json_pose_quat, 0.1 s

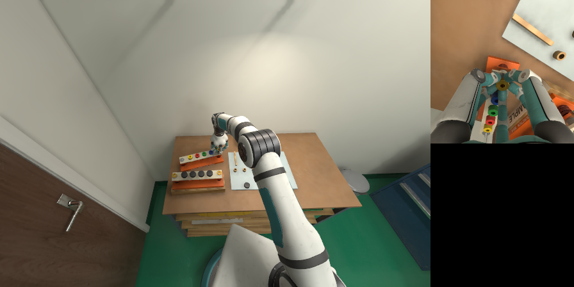R 599 438 948, 0 0 -100, -100 1 0, 20, tips 0 -18 146, 17 -6 146, 11 15 146, -10 15 146, -16 -6 146. Base. Camera 15 220 1738, 60 25 -76, 39 -92 0
{"arm": {"position": [0.599, 0.438, 0.948], "rotation": [0.001, 0.703, -0.712, -0.001], "gripper": 0.020, "thumb": [0.000, -0.018, 0.146], "index": [0.017, -0.006, 0.146], "middle": [0.011, 0.015, 0.146], "ring": [-0.010, 0.015, 0.146], "little": [-0.016, -0.006, 0.146]}, "base": [0.000, 0.000, 0.000]}

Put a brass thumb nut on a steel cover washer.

{"arm": {"position": [0.598, 0.438, 0.948], "rotation": [0.001, 0.528, -0.849, -0.001], "gripper": 0.005, "thumb": [0.001, -0.006, 0.139], "index": [0.002, 0.000, 0.137], "middle": [0.001, 0.003, 0.137], "ring": [0.002, 0.001, 0.135], "little": [-0.002, -0.002, 0.138]}}
